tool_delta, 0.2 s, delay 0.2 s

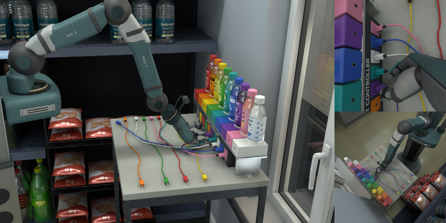R 148 703 1434, 75 33 57, 10 80 -59, 12, tips 15 29 124, 14 69 126, 7 44 74. Base. Camera 752, 1 39 92, 100 -1 0

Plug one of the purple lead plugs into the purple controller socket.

R493499489492481490498t500500500i500496500m500500500 B500500500
